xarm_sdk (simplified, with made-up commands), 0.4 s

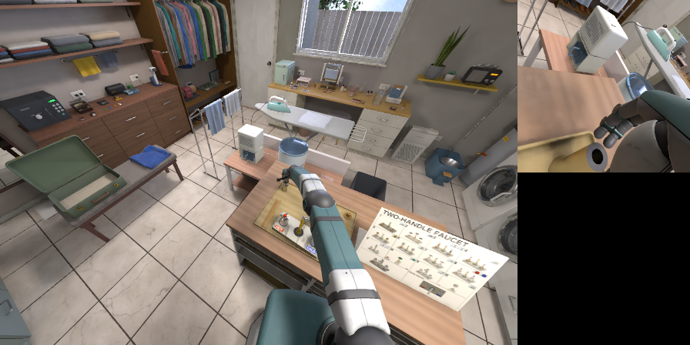R 780 272 91, 1 -4 -100, 92 39 0, 43, tips 15 17 125, 24 76 125, 6 76 125. Base. Camera 17 199 941, 66 22 -71, 32 -95 0
arm.set_servo_cartesian([780.2, 272.5, 91.1, -179.8, 2.4, 113.0])
arm.set_gripper_position(385)
arm.move_thumb(15.5, 17.4, 124.6)
arm.move_index(24.0, 76.3, 125.5)
arm.move_middle(6.4, 75.6, 125.3)
base.move(0.0, 0.0, 0.0)

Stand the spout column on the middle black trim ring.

arm.set_servo_cartesian([780.3, 272.6, 81.9, -179.9, 2.4, 113.1])
arm.set_gripper_position(260)
arm.move_thumb(15.5, 24.8, 124.6)
arm.move_index(24.0, 67.9, 125.5)
arm.move_middle(6.3, 67.2, 125.3)
